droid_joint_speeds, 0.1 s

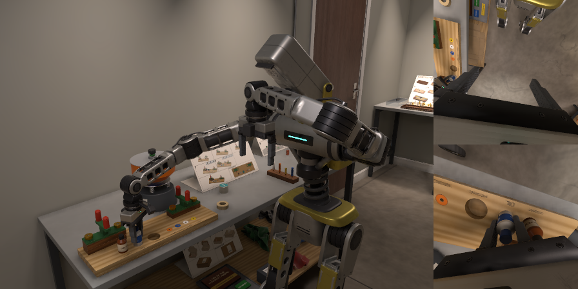R joints 67 41 -77 50 78 -77 69, 552 -375 61, 0 0 -100, 86 51 0, 33. L joints 117 8 -79 106 -61 96 -79, 276 -37 391, 0 0 -100, 0 100 0, 110. Torso joints 471. Base. Camera 1038 668 773, -62 -72 -31, -76 65 -3

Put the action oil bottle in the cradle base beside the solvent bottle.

[-0.04, -0.03, 0.00, -0.06, -0.01, 0.04, -0.03, 0.79, 0.00, 0.00, 0.00, 0.00, 0.00, 0.00, 0.00, 0.00, 0.000, 0.000, 0.000, 0.00]
